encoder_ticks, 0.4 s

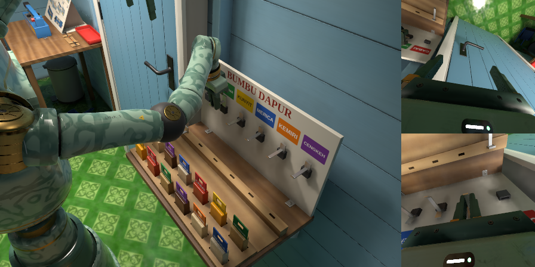R joints 77 10 -59 59 90 -114 78, 629 -103 186, 21 0 -98, 0 100 0, 9. L joints 131 25 -103 79 150 -122 102, 522 164 445, 18 14 -97, -16 98 11, 110. Torso joints 381. Base. Camera 98 -777 780, 44 63 -64, 82 -57 0
2928,2161,1373,2719,3075,747,2932,9,3540,2328,870,2950,3758,658,3207,110,381,0,0,2048

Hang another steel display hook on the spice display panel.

2918,2158,1370,2711,3064,760,2922,0,3541,2328,870,2951,3758,658,3208,110,381,0,0,2048
